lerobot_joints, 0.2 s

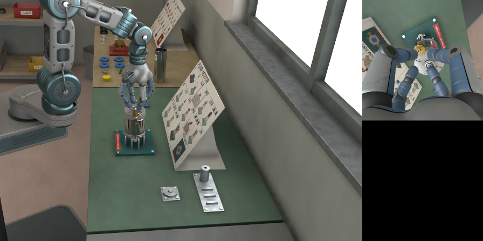R joints 74 -70 -4 127 0 56 -85, 381 -181 205, 0 0 -100, 16 99 0, 33, tips 0 -26 157, 26 0 157, 0 26 158, -26 0 158. Torso joints 580. Base. Camera -338 -1310 919, 55 66 -50, 80 -60 8
{"j1.pos": 74.4, "j2.pos": -69.9, "j3.pos": -3.5, "j4.pos": 127.3, "j5.pos": -0.1, "j6.pos": 56.3, "j7.pos": -85.3, "grip.pos": 20, "thumb_x.pos": 0.0, "thumb_y.pos": -25.7, "thumb_z.pos": 157.3, "index_x.pos": 25.6, "index_y.pos": 0.0, "index_z.pos": 157.4, "middle_x.pos": 0.0, "middle_y.pos": 26.2, "middle_z.pos": 157.6, "ring_x.pos": -25.7, "ring_y.pos": 0.0, "ring_z.pos": 157.6, "t1.pos": 580.2, "forward.pos": 0.0, "left.pos": 0.0, "turn_left.pos": 0.0}

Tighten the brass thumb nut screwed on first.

{"j1.pos": 76.1, "j2.pos": -70.6, "j3.pos": -3.0, "j4.pos": 126.9, "j5.pos": 0.0, "j6.pos": 56.2, "j7.pos": -107.6, "grip.pos": 20, "thumb_x.pos": 0.0, "thumb_y.pos": -25.8, "thumb_z.pos": 157.3, "index_x.pos": 25.7, "index_y.pos": 0.0, "index_z.pos": 157.4, "middle_x.pos": 0.0, "middle_y.pos": 25.6, "middle_z.pos": 157.4, "ring_x.pos": -25.3, "ring_y.pos": 0.0, "ring_z.pos": 157.7, "t1.pos": 580.2, "forward.pos": 0.0, "left.pos": 0.0, "turn_left.pos": 0.0}
